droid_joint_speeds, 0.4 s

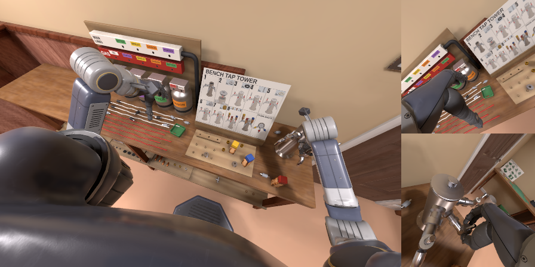R joints 51 42 -67 101 2 -112 82, 478 -328 972, 1 0 -100, 37 -93 0, 21, tips 15 28 124, 24 64 125, 6 65 125, -10 43 56, -22 42 51. L joints 74 58 -49 129 61 -108 27, 382 295 1131, 0 0 -100, -100 0 0, 96, tips 15 12 123, 21 -106 124, 4 -106 125, -13 -107 122, -28 -104 102. Torso joints 657. Base. Camera 98 24 1504, 50 18 -85, 33 -94 0

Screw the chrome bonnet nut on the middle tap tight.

[0.04, 0.64, -0.60, -0.16, 0.84, -0.10, 1.02, 1.00, -0.009, -0.007, 0.004, 0.000, 0.000, 0.000, 0.000, -0.004, -0.002, 0.000, 0.000, 0.000, 0.000, 0.000, 0.000, 0.01, -0.01, 0.00, 0.01, 0.01, 0.00, -0.01, 0.00, 0.000, 0.000, 0.000, 0.000, 0.000, 0.000, 0.000, 0.000, 0.000, 0.000, 0.000, 0.000, 0.000, 0.000, 0.000, 0.000, 0.000, 0.000, 0.000]
